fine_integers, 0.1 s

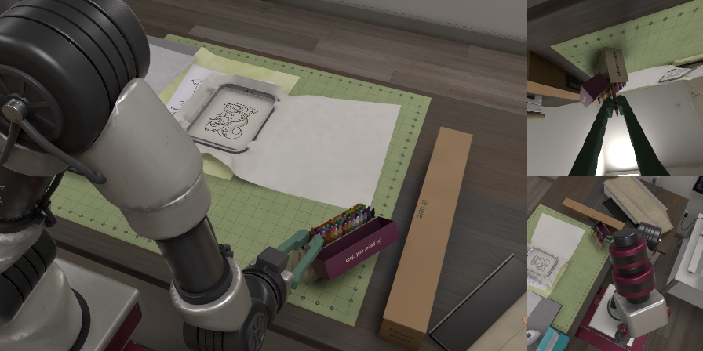R 298 -343 134, 88 -8 -46, 9 100 -1, 5. Camera -180 -476 808, 63 27 -73, 39 -92 0
29756,-34345,13394,858,20508,-652,540

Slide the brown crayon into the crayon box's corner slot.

29733,-34362,12832,859,20513,-662,341
